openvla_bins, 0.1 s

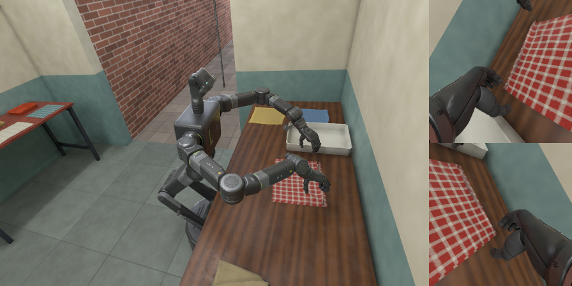R 476 220 1108, 16 85 49, 96 -26 14, 59, tips 15 10 124, 21 83 125, 4 83 125, -13 84 122, -28 86 109. L 545 33 1352, 20 76 62, -63 -38 67, 59, tips 15 -10 124, 21 -84 126, 4 -84 125, -13 -84 122, -28 -86 110. Base. Camera 986, -13 -80 -58

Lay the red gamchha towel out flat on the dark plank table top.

129 127 130 126 122 124 156 128 128 128 128 128 128 128 128 128 128 128 128 128 128 128 122 129 128 128 133 133 155 128 128 128 128 128 128 128 128 128 128 128 128 128 128 128 128 128 128
